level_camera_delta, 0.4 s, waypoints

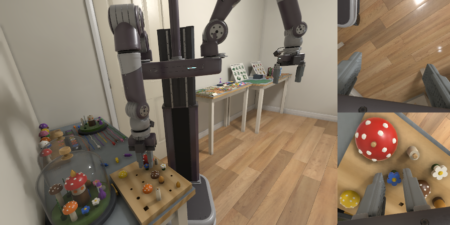R -120 372 494, 0 100 0, 100 0 -10, 29. L 582 142 769, 0 100 0, 100 0 -8, 94. Base. Camera 1199, -3 32 95, 100 8 0

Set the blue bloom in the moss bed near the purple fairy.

R500510500500500500500 L500500500500500500500 B500500500
